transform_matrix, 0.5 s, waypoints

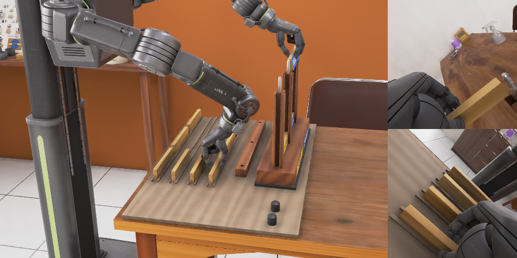R 465 -139 808, 12 1 -99, -99 -3 -12, 14, tips 13 24 104, 20 51 106, 6 51 106, -8 34 55, -18 32 50. L 639 103 1066, 27 -2 -96, -96 -4 -27, 6, tips 12 -28 104, 20 -46 106, 5 -47 105, -8 -36 47, -19 -35 43. Base. Camera 828 -1475 1479, -28 88 -38, 96 29 -3
right matrix: 0.030 -0.992 0.122 0.465 -1.000 -0.029 0.009 -0.139 -0.006 -0.122 -0.992 0.808; gripper: 0.014; thumb: 0.013 0.024 0.104; index: 0.020 0.051 0.106; middle: 0.006 0.051 0.106; ring: -0.008 0.034 0.055; little: -0.018 0.032 0.050
left matrix: 0.038 -0.963 0.267 0.639 -0.999 -0.044 -0.015 0.103 0.027 -0.266 -0.964 1.066; gripper: 0.006; thumb: 0.012 -0.028 0.104; index: 0.020 -0.046 0.106; middle: 0.005 -0.047 0.105; ring: -0.008 -0.036 0.047; little: -0.019 -0.035 0.043
base: 0.000 0.000 0.000

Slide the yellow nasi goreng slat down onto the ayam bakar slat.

right matrix: 0.029 -0.992 0.124 0.463 -1.000 -0.028 0.009 -0.139 -0.006 -0.124 -0.992 0.807; gripper: 0.000; thumb: 0.013 0.035 0.102; index: 0.019 0.042 0.104; middle: 0.005 0.043 0.104; ring: -0.008 0.034 0.054; little: -0.017 0.032 0.050
left matrix: 0.045 -0.962 0.269 0.630 -0.999 -0.050 -0.013 0.103 0.026 -0.268 -0.963 1.059; gripper: 0.000; thumb: 0.014 -0.045 0.098; index: 0.018 -0.038 0.102; middle: 0.005 -0.040 0.102; little: -0.018 -0.035 0.042
